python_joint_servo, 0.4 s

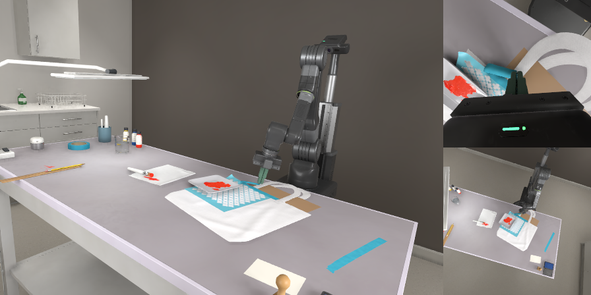R joints -7 21 122 -19 40 -12, 369 -71 29, 0 -21 -98, -55 82 -17, 2. Torso joints 453. Camera 1458 490 450, -79 -57 -23, -59 80 7
arm.servo_j([-0.121, 0.370, 2.122, -0.324, 0.698, -0.209])
arm.gripper.move(0.002)
torso.move(0.453)

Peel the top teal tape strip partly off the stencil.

arm.servo_j([-0.108, 0.374, 2.103, -0.284, 0.709, -0.209])
arm.gripper.move(0.000)
